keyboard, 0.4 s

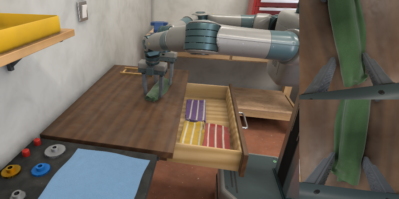R 76 507 1235, -3 99 -14, -94 1 33, 70. L 20 507 1087, 3 99 13, 94 2 -33, 68. Base. Camera 1333, 0 45 89, 100 -1 0

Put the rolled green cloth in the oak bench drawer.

R> a1 w1 x5 L> w1 x4
